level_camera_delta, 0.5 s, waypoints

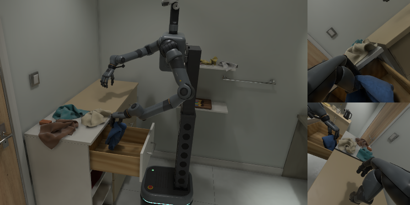R -339 645 1900, 0 100 0, -50 0 -86, 58, tips 17 10 123, 27 84 124, 6 84 124, -16 84 121. L -239 799 1497, -33 94 6, 93 34 -16, 3, tips 16 -33 125, 24 -52 125, 6 -52 126, -13 -46 120. Base. Camera 1735, 2 38 92, 100 -5 0

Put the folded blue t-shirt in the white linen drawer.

R500500500500500500499t500500500i500500500m500499499r500500500 L598606483491501448497t503475491i499515494m500509496r500501500 B500500500
